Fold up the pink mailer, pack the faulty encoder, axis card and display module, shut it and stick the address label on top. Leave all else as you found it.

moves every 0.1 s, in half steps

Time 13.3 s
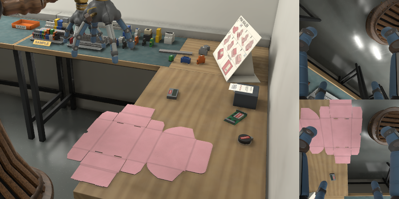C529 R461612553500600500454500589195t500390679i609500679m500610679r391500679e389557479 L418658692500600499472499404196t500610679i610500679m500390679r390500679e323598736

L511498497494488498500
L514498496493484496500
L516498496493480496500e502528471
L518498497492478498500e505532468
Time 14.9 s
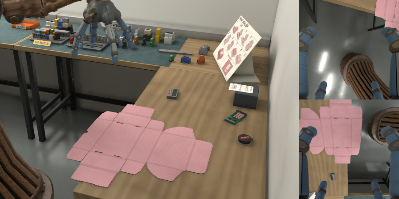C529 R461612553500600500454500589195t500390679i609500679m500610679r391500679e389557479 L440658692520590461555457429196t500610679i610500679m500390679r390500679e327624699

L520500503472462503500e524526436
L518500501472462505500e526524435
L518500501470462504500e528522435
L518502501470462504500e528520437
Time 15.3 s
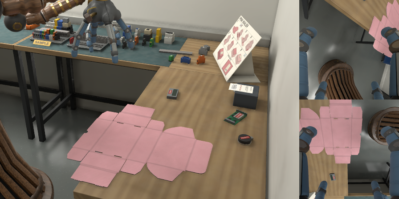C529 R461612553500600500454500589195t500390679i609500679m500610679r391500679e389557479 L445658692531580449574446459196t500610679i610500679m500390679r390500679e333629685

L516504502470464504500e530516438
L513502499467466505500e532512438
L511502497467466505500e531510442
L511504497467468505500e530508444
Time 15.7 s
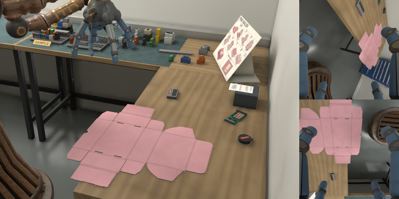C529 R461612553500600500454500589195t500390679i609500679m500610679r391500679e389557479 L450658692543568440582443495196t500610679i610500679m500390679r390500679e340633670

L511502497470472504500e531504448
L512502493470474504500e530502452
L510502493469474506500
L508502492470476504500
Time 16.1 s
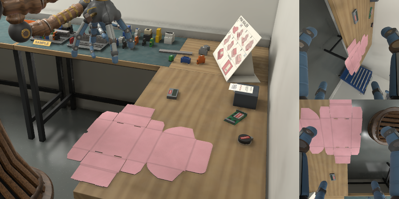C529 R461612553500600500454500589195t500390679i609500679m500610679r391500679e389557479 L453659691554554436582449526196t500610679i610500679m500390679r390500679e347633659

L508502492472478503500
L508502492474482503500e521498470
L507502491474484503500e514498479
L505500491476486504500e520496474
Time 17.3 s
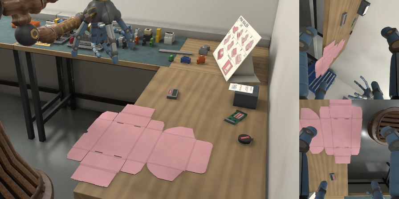C529 R461612553500600500454500589195t500390679i609500679m500610679r391500679e389557479 L459659688571528435571472565196t500610679i610500679m500390679r390500679e360631642

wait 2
L496498499
hold
L496498499
L494496498
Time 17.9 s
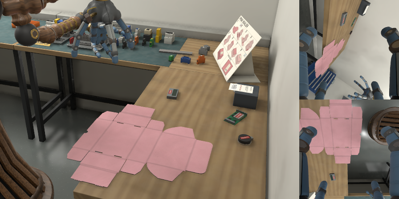C529 R461612553500600500454500589195t500390679i609500679m500610679r391500679e389557479 L459659688571528435571473565196t500610679i610500679m500390679r390500679e360631642

hold
hold
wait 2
L498498499502500501500
L501496498505502497500
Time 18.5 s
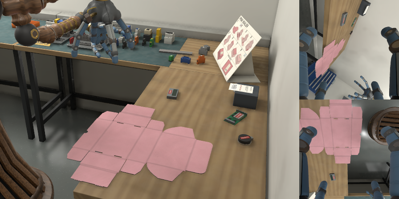C529 R461612553500600500454500589195t500390679i609500679m500610679r391500679e389557479 L459659688571529435571472565196t500610679i610500679m500390679r390500679e360631642

L504492495506504493500
L505490495508504492500e506500502
L508488494511506491500e511498499
L510486493513508489500e510498503
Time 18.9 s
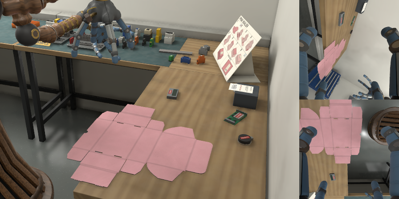C529 R461612553500600500454500589195t500390679i609500679m500610679r391500679e389557479 L461657687570529434572463559196t500610679i610500679m500390679r390500679e361631642

L512486493516508488500e507498504
L515484492519510484500e509498505
L517480490521512483500e511498505
L520478489522512481500e511498505
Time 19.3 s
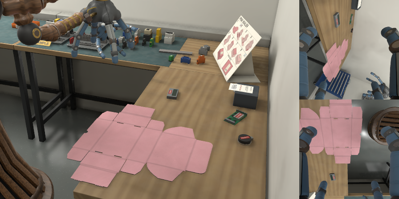C529 R461612553500600500454500589195t500390679i609500679m500610679r391500679e389557479 L464654685568531433571449548196t500610679i610500679m500390679r390500679e363630643

L520478487525514478500e513498504
L520476487527516476500e513498506
L523474486528516475500e515498506
L523472486530518473500e515496506
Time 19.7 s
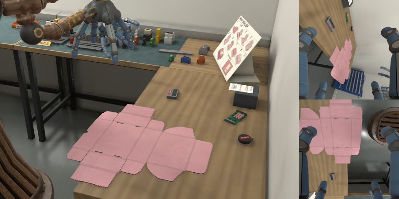C529 R461612553500600500454500589195t500390679i609500679m500610679r391500679e389557479 L470649682565534431564427524196t500610679i610500679m500390679r390500679e365630645

L523472486531518471500e517496507
L525470486533520470500
L525470484536522468500
L524468482536522468500
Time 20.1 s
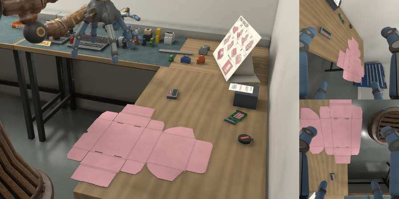C529 R461612553500600500454500589195t500390679i609500679m500610679r391500679e389557479 L476643679561538430547412493196t500610679i610500679m500390679r390500679e368629647

L524468482536524467500e514496510
L524468480537526465500e513496514
L522468481537526465500e515496513
L520468481539528463500e516496511
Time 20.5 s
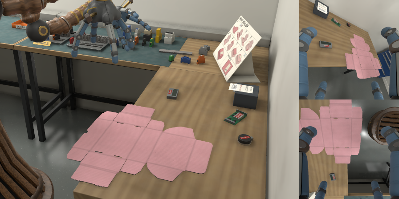C529 R461612553500600500454500589195t500390679i609500679m500610679r391500679e389557479 L482637675557543430518410460196t500610679i610500679m500390679r390500679e371629650

L520468479539528463500e515496513
L519470478539530463500e513496514
L517472478540532461500e513496514
L515472477540532461500e513496514
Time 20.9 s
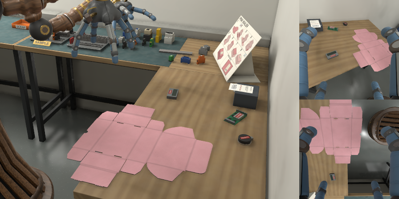C529 R461612553500600500454500589195t500390679i609500679m500610679r391500679e389557479 L486631671554549431481427434196t500610679i610500679m500390679r390500679e373628653

L515472477539532463500e513496514
L513474477539534463500e512496516
L511478476539534463500e512496516
L508480477539534465500e510496515
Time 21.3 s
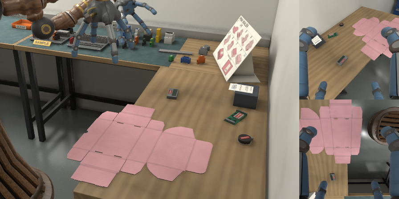C529 R461612553500600500454500589195t500390679i609500679m500610679r391500679e389557479 L489627666551555433450455426196t500610679i610500679m500390679r390500679e375627657

L506480477539536465500e510496515
L505482476536538467500e510496517
L503486476536536467500e508496517
L502486478536536468500e506498514
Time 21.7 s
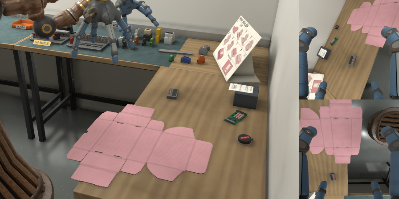C529 R461612553500600500454500589195t500390679i609500679m500610679r391500679e389557479 L491624661547562437421498439196t500610679i610500679m500390679r390500679e376627660

L500488477533536470500e506496514
L498492477533536472500e506496516
L496494476531536471500e504498516
L496494478530536473500e504498514
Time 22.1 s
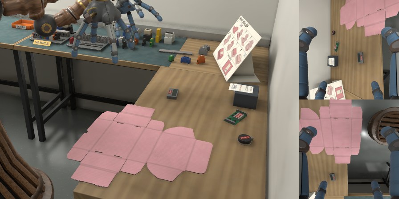C529 R461612553500600500454500589195t500390679i609500679m500610679r391500679e389557479 L491623657544567441410529466196t500610679i610500679m500390679r390500679e376627664

L495494480527534476500e504496514
L493496479527534478500e504496514
L493500481525532478500e503498513
L493500481524530480500e501500511
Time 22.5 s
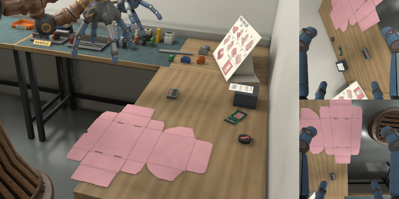C529 R461612553500600500454500589195t500390679i609500679m500610679r391500679e389557479 L490623653541572444412548497196t500610679i610500679m500390679r390500679e376626667

L492500483522530481500e503498511
L492500483519528483500e503498511
L490502485518526486500e501498511
L490502485518524486500e502498509
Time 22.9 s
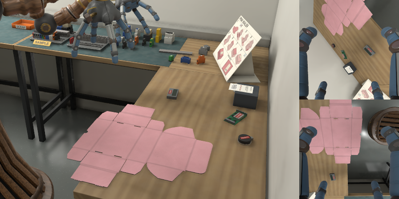C529 R461612553500600500454500589195t500390679i609500679m500610679r391500679e389557479 L489624649539576447421557523196t500610679i610500679m500390679r390500679e375626669

L491502487516522488500e502498509
L491502487513518489500e502498507
L493500490511516491500e502498507
L493502490508516492500e503498505
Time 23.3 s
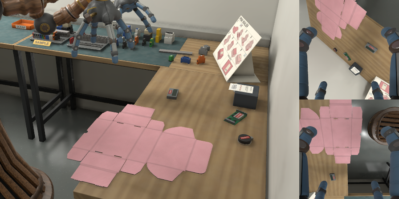C529 R461612553500600500454500589195t500390679i609500679m500610679r391500679e389557479 L488625647537578450430559540196t500610679i610500679m500390679r390500679e375626670

L494502492508512494500e505498505
L495500495505510495500
L495498496505506497500
L495498496502504499500
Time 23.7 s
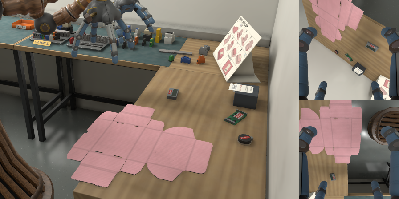C529 R461612553500600500454500589195t500390679i609500679m500610679r391500679e389557479 L487625646536579451435560547196t500610679i610500679m500390679r390500679e375626671

hold
hold
L499496496501502498500
L508484477499514496500
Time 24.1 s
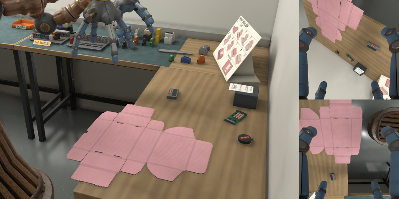C529 R461612553500600500454500589195t500390679i609500679m500610679r391500679e389557479 L488625645536578449437560548196t500610679i610500679m500390679r390500679e375626671

L518470457498526493500
L523462448496532491500
L523462448496532491500
L523460448496532491500
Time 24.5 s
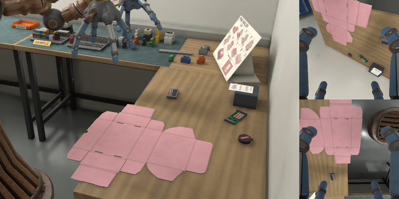C529 R461612553500600500454500589195t500390679i609500679m500610679r391500679e389557479 L493617634528575440454565560196t500610679i610500679m500390679r390500679e385622673

L521460448496532491500
L521460448496532491500
R496498499 L521460448496532491500
L523460448496532491500
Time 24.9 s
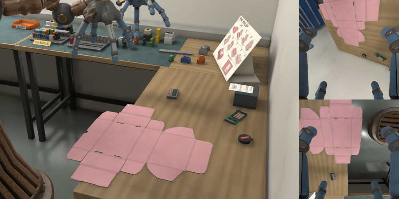C529 R461612553500600500454500589195t500390679i609500679m500610679r391500679e389557479 L498609623516572433474569568196t500610679i610500679m500390679r390500679e397615675

L523462448494530490500
L523462448494530490500
L522464450496530491500
L512476470498518493500
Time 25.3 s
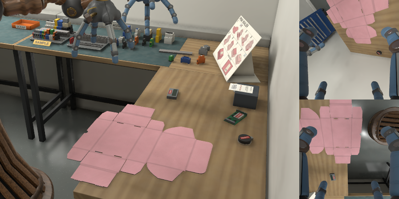C529 R461612553500600500454500589195t500390679i609500679m500610679r391500679e389557479 L504601612505570428495572569196t500610679i610500679m500390679r390500679e409606675

L501490488
L494496498
L494496500
hold
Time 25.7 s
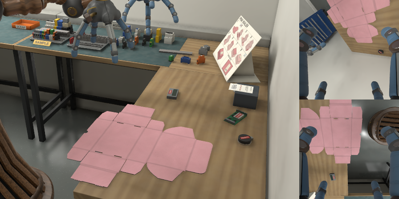C529 R461612553500600500454500589195t500390679i609500679m500610679r391500679e389557479 L503601612505569428495572569196t500610679i610500679m500390679r390500679e410605674

hold
hold
L499500498
hold
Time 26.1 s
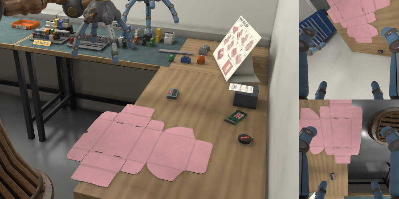C529 R461612553500600500454500589195t500390679i609500679m500610679r391500679e389557479 L504601612505569428495572569196t500610679i610500679m500390679r390500679e410605674

hold
L496496499
hold
R496500499 L496500499
R496506499e503506503 L496506499e507500506
R496514499e503516503 L496512499e507508506
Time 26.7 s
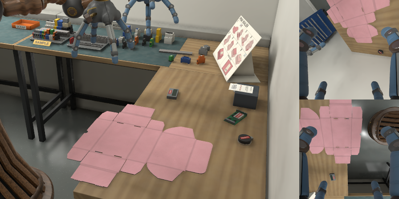C529 R461613553500600500454500589195t500390679i609500679m500610679r391500679e389558479 L504602612505569428495572569196t500610679i610500679m500390679r390500679e410605675

R497522497e503524503 L498520499e508518500
R499528498e503530503 L497528497e507526498
R499536498e503538505 L497536497e507532498
R496542499e501542504 L496542499e504536499
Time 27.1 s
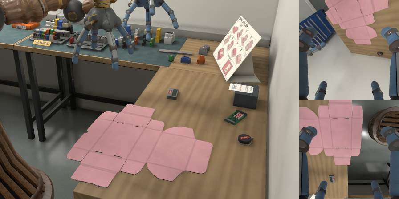C529 R461619553500600500454500589195t500390679i609500679m500610679r391500679e389564479 L504609612505569428495572569196t500610679i610500679m500390679r390500679e410612675

R496548499e501546504 L496548499e502538499
R496546499e501544504 L496544499e503538497
R496540499e503540503 L496538499e505536497
R496536499e503540503 L497536497e507534498
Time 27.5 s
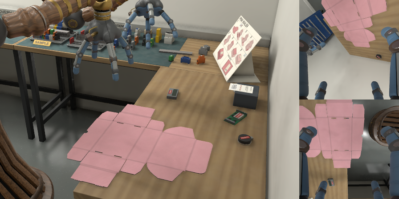C529 R461630553500600500454500589195t500390679i609500679m500610679r391500679e389574479 L504619612505569428495572569196t500610679i610500679m500390679r390500679e410621675

R496538499e503540503 L497536497e506534500
R496540499e503540503 L496538499e506536500
R496540499e503542503 L496540499e507538498
R496538499e503542503 L496538499e507538498
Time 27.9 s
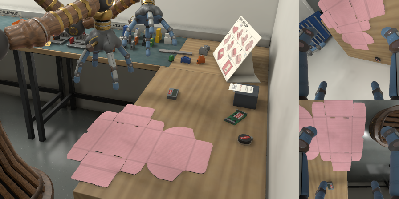C529 R461639553500600500454500589195t500390679i609500679m500610679r391500679e389583479 L504628612505569428495572569196t500610679i610500679m500390679r390500679e410630675

R496540499e503542503 L496538499e507536498
R497538497e503540503 L496536499e506534500
R497536497e503540503 L497536497e507534498
R496538499e503542503 L497538497e507536498
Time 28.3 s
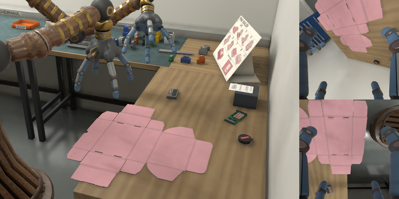C529 R461648553500600500454500589195t500390679i609500679m500610679r391500679e389592479 L504637612505569428495572569196t500610679i610500679m500390679r390500679e410639675

R496540499e503542503 L496540499e507536498
R498542499e503542505 L498540499e504536499
R498540499e503540505 L496538499e504534499
R496534499e503536503 L496534499e506534500
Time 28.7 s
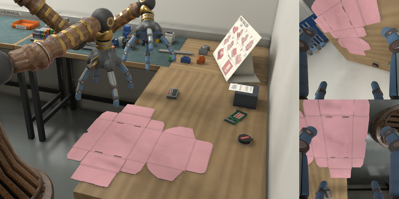C529 R461657553500600500454500589195t500390679i609500679m500610679r391500679e389601479 L504646612505569428495572569196t500610679i610500679m500390679r390500679e410648675

R496534499e503538503 L496536499e507534498
R497536497e501540502 L496536499e507534498
R498540499e501540502 L497538497e507534498
R498538499e503538503 L499536498e507534498
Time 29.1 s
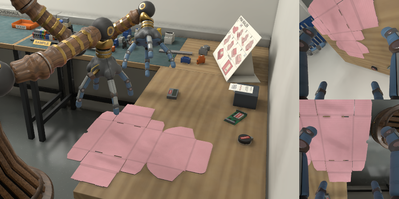C529 R461665553500600500454500589195t500390679i609500679m500610679r391500679e389609479 L504654612505569428495572569196t500610679i610500679m500390679r390500679e410657675

R496538499e503540503 L498536499e507534498
R497536497e501540502 L496536499e506536500
R496540499e501542502 L496538499e504538499
R498540499e503542503 L496540499e504538499
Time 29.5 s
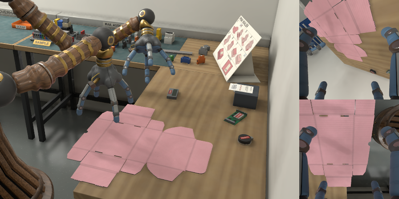C529 R461674553500600500454500589195t500390679i609500679m500610679r391500679e389618479 L504663612505569428495572569196t500610679i610500679m500390679r390500679e410665675

R498538499e503542503 L496538499e506536500
R496538499e501542502 L498538499e507536498
R496540499e501542502 L498538499e507536498
R499538498e501540502 L497538497e507536498
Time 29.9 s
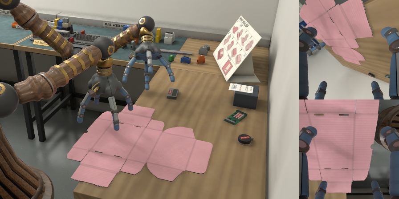C529 R461683553500600500454500589195t500390679i609500679m500610679r391500679e389627479 L504672612505569428495572569196t500610679i610500679m500390679r390500679e410675675

R499534498e503538503 L497532497e506534500
R496526499e503534503 L496526499e510532501
R496518499e503526503 L498518499e508524500
R498510499 L498510499e507510498
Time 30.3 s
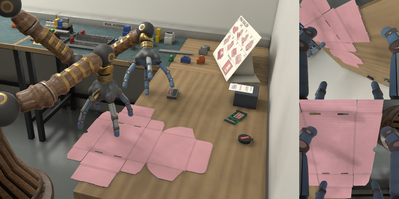C529 R461689553500600500454500589195t500390679i609500679m500610679r391500679e389635479 L504679612505569428495572569196t500610679i610500679m500390679r390500679e410682675

R498504499
hold
L496500499
hold
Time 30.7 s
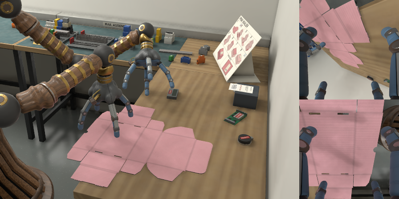C529 R461690553500600500454500589195t500390679i609500679m500610679r391500679e389635479 L504679612505569428495572569196t500610679i610500679m500390679r390500679e410682675

hold
Lt500498501i499500501m500501500r501500500
Lt500475509i487499506m500513506r513499506
Lt500436512i470497510m500530511r530498511
Lt500402500i445496512m499558511r558497511
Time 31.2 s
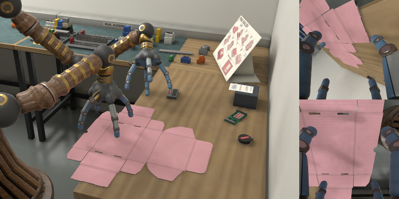C529 R461690553500600500454500589195t500390679i609500679m500610679r391500679e389635479 L504679612505569428495572569143t500569691i593498686m500407686r407499686e410683675

Lt500387472i435496506m499565506r565497506
Lt500420468i452497502m499546502r546498502
Lt500459476i474498499m500524499r524499499
Lt500489492i489499499r509500499
